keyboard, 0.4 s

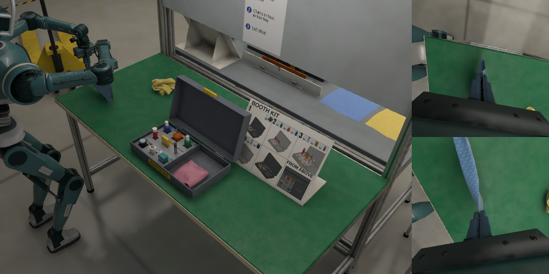R -497 1153 1787, -1 100 0, 75 1 66, 2. L -644 1154 1951, 0 100 0, 74 0 67, 3. Base. Camera 2094, 1 65 76, 100 -1 0

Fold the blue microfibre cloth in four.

-
